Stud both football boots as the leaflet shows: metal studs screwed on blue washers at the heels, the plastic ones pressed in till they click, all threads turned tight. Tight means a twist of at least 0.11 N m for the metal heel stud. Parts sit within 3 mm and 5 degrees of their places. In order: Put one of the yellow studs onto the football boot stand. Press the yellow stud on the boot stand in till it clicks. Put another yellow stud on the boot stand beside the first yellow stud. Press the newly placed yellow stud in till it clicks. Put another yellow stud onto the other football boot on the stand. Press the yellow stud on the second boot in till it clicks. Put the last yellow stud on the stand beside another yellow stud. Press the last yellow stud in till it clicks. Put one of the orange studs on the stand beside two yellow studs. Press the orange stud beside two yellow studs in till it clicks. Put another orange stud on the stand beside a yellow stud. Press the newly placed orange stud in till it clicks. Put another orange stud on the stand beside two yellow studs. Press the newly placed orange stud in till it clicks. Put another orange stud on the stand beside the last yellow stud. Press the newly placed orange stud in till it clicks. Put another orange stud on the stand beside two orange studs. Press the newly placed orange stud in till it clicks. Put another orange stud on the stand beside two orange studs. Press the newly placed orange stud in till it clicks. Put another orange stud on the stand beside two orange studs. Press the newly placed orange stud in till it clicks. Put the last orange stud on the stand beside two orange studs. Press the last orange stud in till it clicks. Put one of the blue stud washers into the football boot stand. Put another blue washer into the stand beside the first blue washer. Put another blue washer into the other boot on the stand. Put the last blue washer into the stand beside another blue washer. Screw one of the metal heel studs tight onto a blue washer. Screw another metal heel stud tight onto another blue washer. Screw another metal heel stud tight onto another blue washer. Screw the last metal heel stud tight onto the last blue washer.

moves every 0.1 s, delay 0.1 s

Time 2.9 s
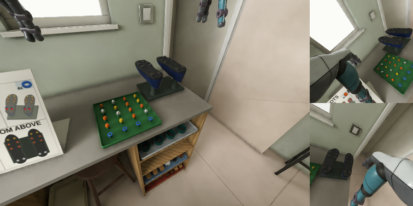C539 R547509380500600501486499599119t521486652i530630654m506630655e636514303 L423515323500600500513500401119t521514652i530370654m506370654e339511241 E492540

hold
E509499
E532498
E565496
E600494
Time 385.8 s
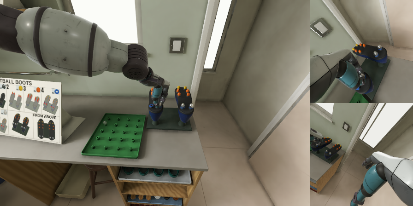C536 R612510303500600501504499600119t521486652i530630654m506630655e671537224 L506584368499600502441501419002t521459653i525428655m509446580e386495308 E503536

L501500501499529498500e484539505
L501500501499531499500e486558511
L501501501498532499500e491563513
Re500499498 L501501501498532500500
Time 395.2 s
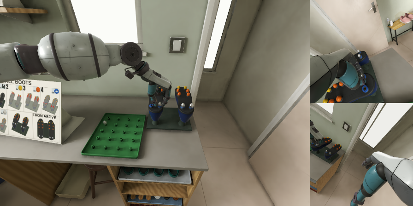C536 R612510303500600501504499600119t521486652i530630654m506630655e671537224 L506584368502600502400502497003t521459653i524428655m509444578e380524313 E503536

L501502500498547501500
L501501499499552501500e548514526
L501501499499556501500
L501501499499556501500e559500524
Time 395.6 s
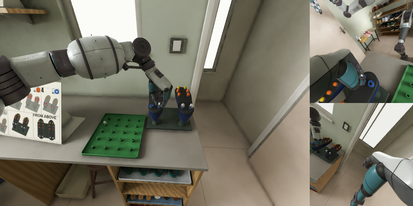C536 R612510303500600501504499600119t521486652i530630654m506630655e671537224 L506584368503600500421502561003t520458653i524427655m509444578e394533322 E503536

L501501499499550502500e553493518
L501501498499540502500
L501501499500525502500
L501501499500510502500t504480494
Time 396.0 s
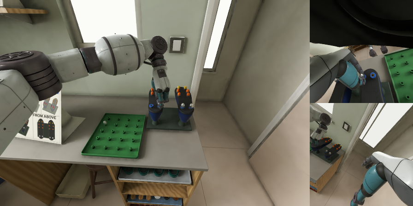C536 R612510303500600501504499600119t521486652i530630654m506630655e671537224 L506584367502600499470502595003t520459653i524428655m509444578e413533329 E503536

hold
hold
Lt504482494i503516494
Lt501493498i501507498
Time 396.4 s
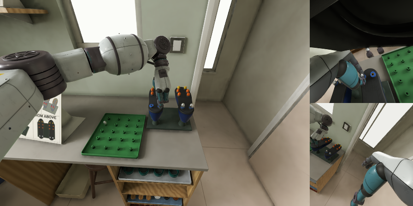C536 R612510303500600501504499600119t521486652i530630654m506630655e671537224 L507584367501600499478501598003t521459653i524428655m509444578e417533330 E503536

Lt499500500i500499500
Lt500501500
L500501500i500499500
Lt500500499i500499500
Lt500501500i499498500
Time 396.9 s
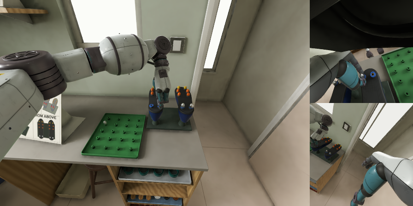C536 R612510303500600501504499600119t521486652i530630654m506630655e671537224 L507584367501600499478501598006t521462653i524426655m509444578e417533330 E503536

Lt500503500i499496500
Lt500504500
Lt501502500m500500502
Lt501499500i500498500m500501506
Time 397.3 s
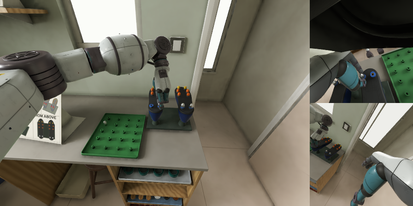C536 R612510303500600501504499600119t521486652i530630654m506630655e671537224 L507584367501600499478501598012t521465653i523422655m509444578e417533330 E503536

Lm500504507
Lm500501505
L500500500500489500500m500500503e491497498
Re500499498 L500500501500475500500m500500503
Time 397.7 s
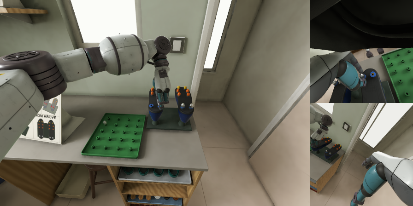C536 R612510303500600501504499600119t521486652i530630654m506630655e671537224 L507584367501600499477501597010t522463653i523421655m509446585e417533330 E503536

L499500501500460500500m500500503
L498500501500449499500m499500503e447497481
L497500501500443499500m499500503
L498498502501443498500m500500503e443488473
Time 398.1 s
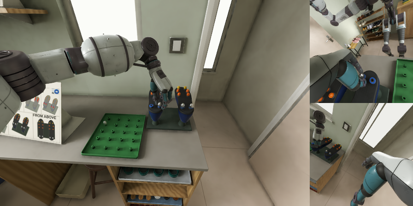C536 R612510303500600501504499600119t521486652i530630654m506630655e671537223 L507585368500600499426500567010t522463653i523421655m509446589e403532326 E503536

Re500500500 L499499501501448498500m500500503
L499499500501454497500m500499502
L499499500501458497500e471473478
L499500500501462498500
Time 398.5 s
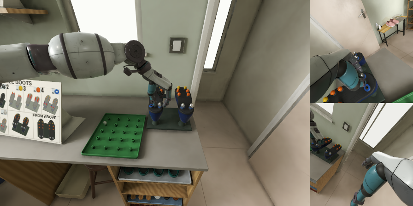C536 R612510303500600501504499600119t521486652i530630654m506630655e671537224 L506585368500600500400500501010t521463653i524421655m509446592e385524316 E503536

L499498500501467499500
L500499500501470499500
L500499500502470499500e499466489
L499500499501470499500
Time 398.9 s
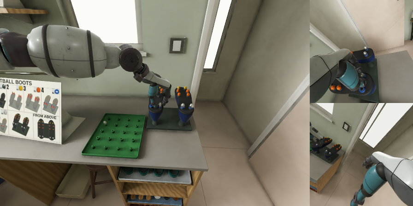C536 R612510303500600501504499600119t521486652i530630654m506630655e671537223 L506585368501600500408501460010t522463653i524421655m508446592e380512310 E503536

L499500498501470500500e502491498
L500500499501470500500e500511504
L500501500501469500500e501524509
L499500501501463500500e509531515
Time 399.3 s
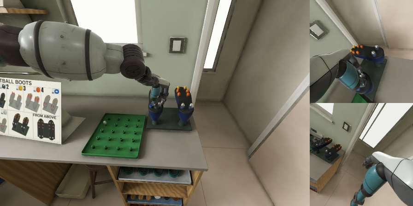C536 R612510303500600501504499600119t521486652i530630654m506630655e671537224 L505584368501600501437501422010t522463653i524421655m508446592e381507309 E503536

L499500500501457501500
L501500499501451501500
L502499498501447501500
L502500498501445501500e556488524
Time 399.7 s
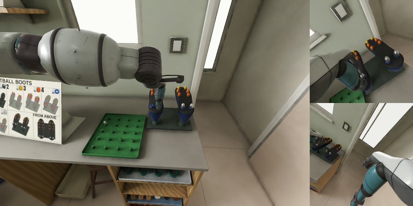C536 R612510303500600501504499600119t521486652i530630654m506630655e671537224 L505585368502600501496501400010t522463653i524421655m508446592e388514316 E503536

L501500498500443502500e562482522
L501500498500442502500e568473517
L502499498500442503500e573456508
L502499498500447503500e569451500
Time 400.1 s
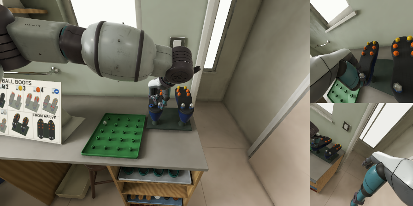C536 R612510303500600501505499600119t521486652i530630654m506630655e671537224 L505585367502600501562500421010t522463653i524421655m508446592e410508324 E503536

L502498499500455502500e557460496
L500498500499469502500e540473495
L499498500499485502500
L499499500
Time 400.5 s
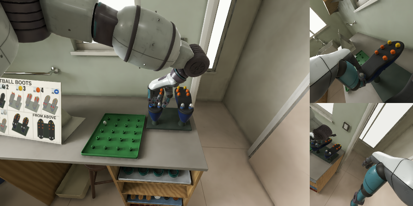C536 R612510303500600501504499600119t521486652i530630654m506630655e671537224 L505584367499600501597501476010t522463653i524421655m508446592e432492323 E503536

hold
hold
hold
hold
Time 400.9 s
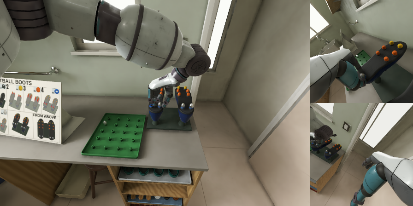C536 R612510303500600501504499600119t521486652i530630654m506630655e671537224 L505584367498600501597502477010t522463653i524421655m508446592e434491323 E503536

hold
L500500501500507500500t500498500i500503500
L500500501500514500500t500496500i500505500
L500500500500511499500
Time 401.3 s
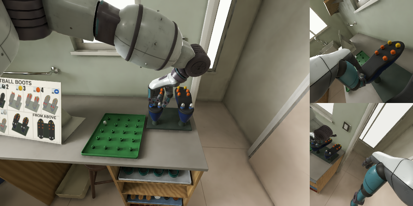C536 R612510303500600501504499600119t521486652i530630654m506630655e671537224 L505584367498600501596502471008t522462653i524422655m508446592e434491323 E503536

Lt500496500i501505500
Lt500502500i501505500
L500500500500502500500t500494498i501507498m500500499
L500500500500513500500t501486496i502514495m500500496
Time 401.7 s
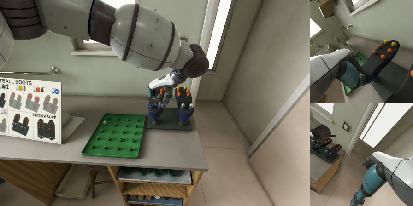C536 R612510303500600501504499600119t521486652i530630654m506630655e671537224 L505584367499600501593502464005t522461653i524426656m508446592e432491323 E503536

L500500501500527500500t502479493i503519492e481493494
L499500501500541500500m500500496
L499499501501551500500t503480494i504519493m500500496e454495487
L499499502501555499500m500500496e444499484
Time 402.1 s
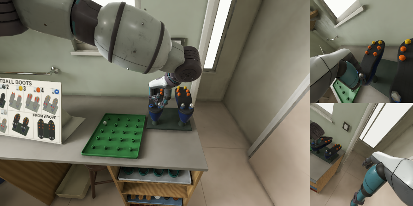C536 R612510303500600501504499600119t521486652i530630654m506630655e671537224 L505585367498600501569502428002t521459652i524427654m509445588e424489321 E503536

L499500502500556499500i503519493m500500496e439505482
L499500502500555499500e438511481
L500500502500554499500m500500496
L500500502500548498500e452518484
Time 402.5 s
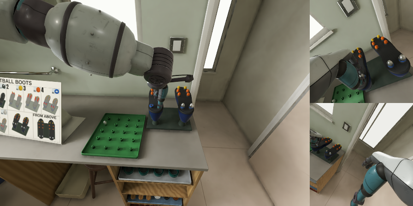C536 R612510303500600501504499600119t521486652i530630654m506630655e671537224 L505584367498600502496502400002t521459653i525428655m509445583e402490314 E503536

L499500502500541498500m500500497e466509485
Re500499499 L500500502499537498500m500499498e477503488
L500501502499533499500
L500501502499530499500
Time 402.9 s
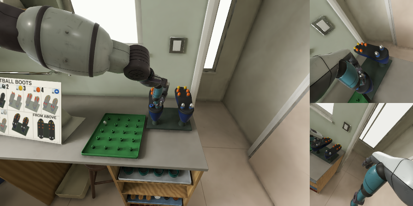C536 R612510303500600501504499600119t521486652i530630654m506630655e671537224 L506584368499600502446501416002t522459653i524428655m509445580e388493308 E503536

L500501502499529498500
L500501502499529498500e484538505
L501501502499529499500e484556510
L500501501498530499500e489562512
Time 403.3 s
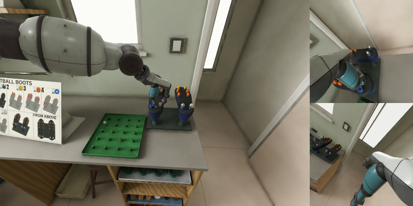C536 R612510303500600501504499600119t521486652i530630654m506630655e671537224 L506584368501600502413502451003t522459653i524428655m509444579e382502308 E503536

L500501501498531499500
L501501501499533500500
L501501500499537500500
L501501500498540500500e526528520
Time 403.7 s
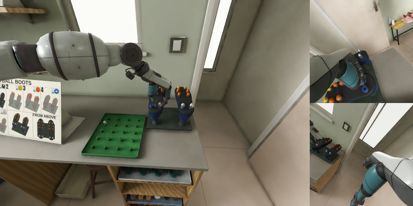C536 R612510303500600501504499600119t521486652i530630654m506630655e671537224 L506584368501600502400501495003t522459653i524428655m509444579e380522313 E503536

L501502500498545501500
L501502500498551501500e545517525
L502502499498555501500
L502501499498556502500e560506525
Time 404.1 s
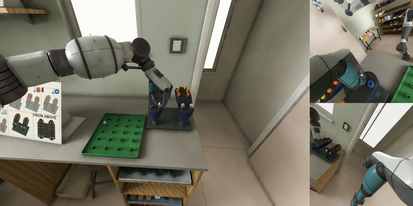C536 R612510303500600501504499600119t521486652i530630654m506630655e671537224 L506584368502600501419502558002t522458653i524427655m509444579e393532322 E503536

L501501499499551502500e556494520
L501501498499543502500e545490513
L501501498499528502500
L501501499499513502500
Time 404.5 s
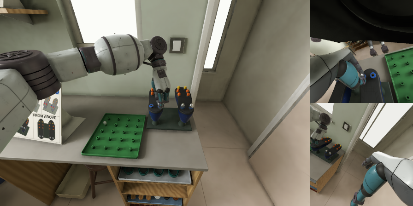C536 R612510303500600501505499600119t521486652i530630654m506630655e671537224 L506585367502600499473501596003t522459653i524428655m509444579e413532329 E503536

hold
hold
Lt503481493i503518493
Lt501491497i501509497
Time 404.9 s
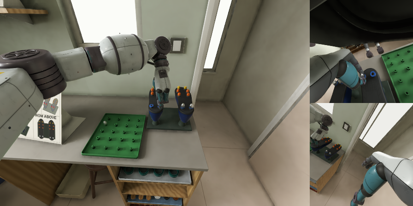C536 R612510303500600501504499600119t521486652i530630654m506630655e671537224 L507585367501600499478501598003t522459653i524428655m509444579e417532330 E503536

Lt499500500i500499500
Lt500501500
L500501500i500499500
Li500499500
Lt500501500i500499500
Lt500503500i499496500
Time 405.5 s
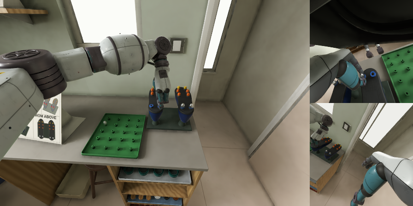C536 R612510303500600501504499600119t521486652i530630654m506630655e671537223 L507585367500600499478501598006t522461653i524425655m509444579e417532330 E503536

Lt500503500
Lm500500501
Lt500501500m500499504
Lt500499500i500499500m500501508
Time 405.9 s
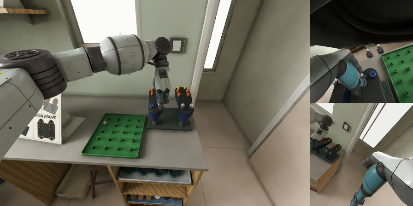C536 R612510303500600501504499600119t521486652i530630654m506630655e671537223 L507585367500600498478502598011t522464653i523422655m509444580e417532330 E503536

Lm500501505
L500500500500491500500m500501508
L500500500500478500500e480499495
L499500501500463500500m500501505
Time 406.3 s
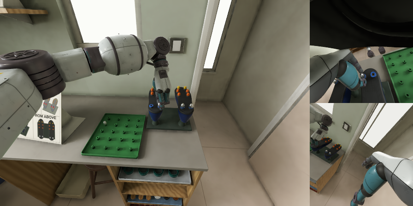C536 R612510303500600501504499600119t521486652i530630654m506630655e671537223 L507585367500600499470501595010t522463653i523421655m509446589e416532330 E503536

L498499502501450500500m500500502e450497483
L498500501501444499500m500500502e442493477
Re500499499 L498499501501443498500e442487473
L499499500501447497500
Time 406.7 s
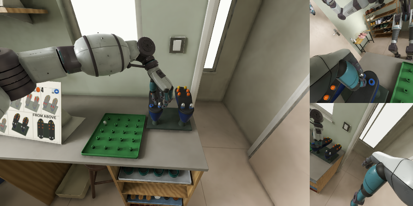C536 R612510303500600501504499600119t521486652i530630654m506630655e671537224 L507585368499600500421499562010t522463653i523421655m509446592e399530324 E503536

L499499500501454497500e460481475
L499500500501458497500
L499499500501462498500e480467481
L500499499501466498500
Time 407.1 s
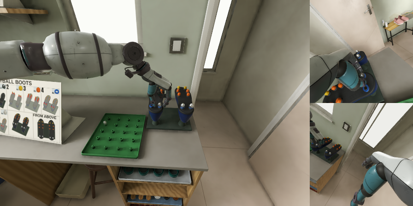C536 R612510303500600501504499600119t521486652i530630654m506630655e671537223 L506585368500600500400500498010t522463653i523421655m509446593e383522315 E503536

L500499499501469499500t500501500
L499500500501470499500e500465489
L499499500501471499500
L500499499501471500500e503486497
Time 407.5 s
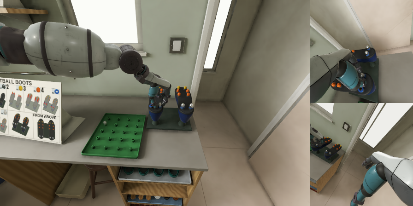C536 R612510303500600501504499600119t521486652i530630654m506630655e671537223 L506585368501600501414501448010t522464653i523421655m509446593e381508309 E503536

L500500499501471500500e501507503
L499501500501470500500e501518507
L499500501501466500500e505526512
L500500499501459500500e516527518
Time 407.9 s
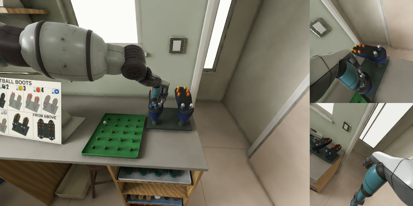C536 R612510303500600501504499600119t521486652i530630654m506630655e671537223 L505585368501600501443501418011t522464653i523421655m509446593e381507310 E503536

L501500499501453500500
L501499499501449501500e544495523
L502499498501446502500e554486524
L502500498501444502500e563482523
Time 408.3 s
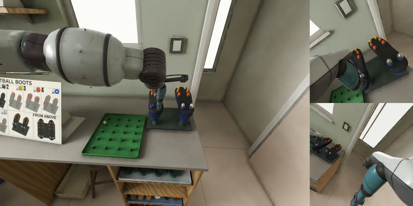C536 R612510303500600501504499600119t521486652i530630654m506630655e671537224 L505585368502600501498501400011t522464653i523421655m509446593e391513317 E503536

L502500499500442502500e566477519
L501499498500442502500e571463511
L501499498500444502500e570456503
L501498498500451503500e560466500
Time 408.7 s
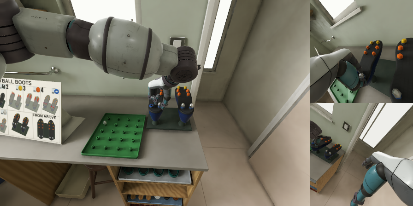C536 R612510303500600501504499600119t521486652i530630654m506630655e671537224 L505585367501600501571500430010t522464653i524421655m509446593e415504324 E503536

L501498499500463502500e542482500
L501499500499479502500
hold
L499500500
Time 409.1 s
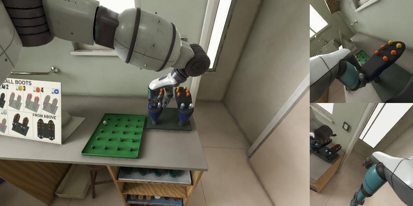C536 R612510303500600501504499600119t521486652i530630654m506630655e671537224 L505585367498600501597502477011t522464653i523421655m509446593e432494324 E503536

hold
hold
hold
hold
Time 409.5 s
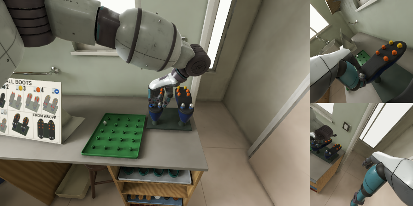C536 R612510303500600501504499600119t521486652i530630654m506630655e671537224 L505584367498600500597502477011t522464653i523421655m509446593e433495324 E503536

hold
L500500500501504500500t500498500i500502500
L500500500501508500500t500495500i500504500
L499500500500507500500i501505500
Lt500496500i501505500
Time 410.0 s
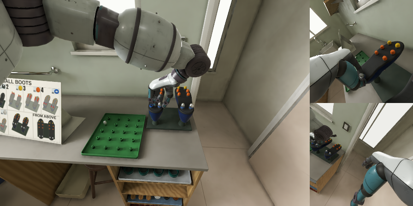C536 R612510303500600501504499600119t521486652i530630654m506630655e671537224 L505585367498600501596502472008t522462653i523423655m509446593e432494324 E503536

Lt500501500i501505500
L500500500500502500500t500497499i500503499
L500500501500514500500t501489497i501510497m500500497e491494496
L500500501500529500500t502480494i503517494m500501496
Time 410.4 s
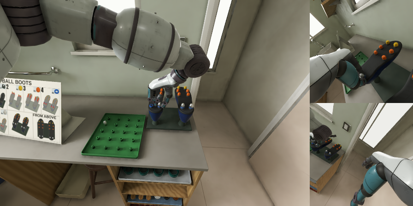C536 R612510303500600501504499600119t521486652i530630654m506630655e671537224 L505585367498600501595502468005t522461653i524426655m509446593e431494324 E503536

L499500501500543499500t502479493i503519492m500501496e464490489
L498500502500553499500t502479493i503520492m500500496
L498500502500559499500m500500496e441499483
L499500502500559499500t503479493i503519493m500500496
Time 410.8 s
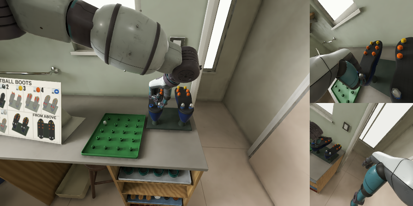C536 R612510303500600501504499600119t521486652i530630654m506630655e671537224 L505585367498600501563502422002t521459653i524428654m509446588e418491320 E503536

L499500502500557499500m500500496e438511480
L499500502500554499500
L499500502500547498500m500500496e452517483
L499500502500540498500e466509485
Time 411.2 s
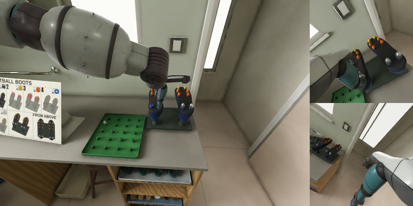C536 R612510303500600501504499600119t521486652i530630654m506630655e671537224 L505585368498600501486501401002t521459653i524428654m509446583e396494313 E503536

L500500502500536498500e476503487
L500501502499534498500m500499498
L500501502499532498500e485510495
L500501503499529499500
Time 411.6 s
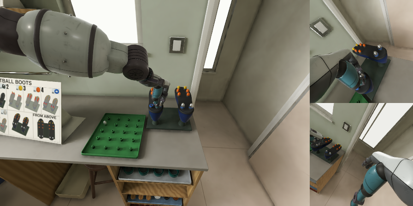C536 R612510303500600501504499600119t521486652i530630654m506630655e671537224 L506584368500600502437501423002t522459653i524428654m509446580e385497308 E503536

L500500502499519499500
L500501502499508499500
L500501502
hold
